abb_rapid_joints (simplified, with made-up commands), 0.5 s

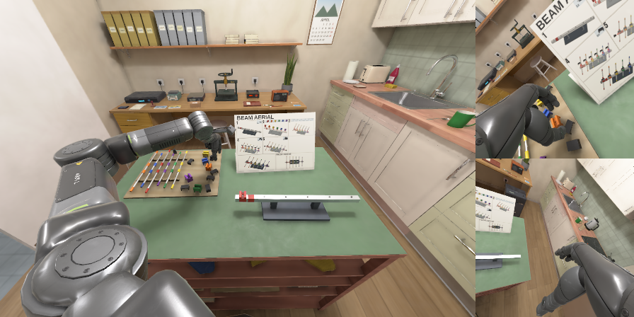R joints 130 28 -71 81 -92 109 -128, 444 -129 520, 0 0 -100, 100 0 0, 96, tips 15 -12 123, 21 106 124, 4 106 125, -13 107 122, -28 104 102. L joints 71 81 -67 102 57 -72 59, 473 501 130, 0 -1 -100, -83 -55 0, 40, tips 15 -20 124, 24 -74 126, 6 -74 125, -10 -40 66, -21 -39 60. Torso joints 310. Base. Head 38 36. Camera 74 56 555, 62 50 -61, 62 -79 -2
T_ROB_R: MoveAbsJ [130.2,28.1,-71.2,80.6,-91.9,109.4,-127.6], v10, fine, tool0;
T_ROB_R: g_MoveTo 96.0;
T_ROB_R: Set_thumb [14.9,-12.0,123.1];
T_ROB_R: Set_index [21.1,105.6,124.2];
T_ROB_R: Set_middle [3.9,106.3,125.3];
T_ROB_R: Set_ring [-12.5,106.7,121.6];
T_ROB_R: Set_little [-28.2,104.3,102.2];
T_ROB_L: MoveAbsJ [71.0,80.8,-67.4,102.3,56.6,-71.6,58.5], v10, fine, tool0;
T_ROB_L: g_MoveTo 39.7;
T_ROB_L: Set_thumb [15.1,-19.6,124.3];
T_ROB_L: Set_index [23.6,-74.3,125.6];
T_ROB_L: Set_middle [6.0,-74.4,125.1];
T_ROB_L: Set_ring [-9.8,-40.1,66.0];
T_ROB_L: Set_little [-21.2,-39.2,59.6];
Set_torso [309.9];
Set_base [0.0,0.0,0.0];
Set_head [38.1,36.1];

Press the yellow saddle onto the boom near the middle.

T_ROB_R: MoveAbsJ [130.2,28.1,-71.3,80.7,-91.9,109.3,-127.6], v10, fine, tool0;
T_ROB_L: MoveAbsJ [71.1,73.8,-65.7,71.6,63.2,-60.5,34.8], v300, fine, tool0;
T_ROB_L: Set_thumb [15.5,-19.9,124.4];
T_ROB_L: Set_index [23.6,-74.5,125.7];
T_ROB_L: Set_middle [6.0,-74.6,125.2];
T_ROB_L: Set_little [-21.0,-39.2,59.7];
Set_base [-0.2,0.1,0.0];
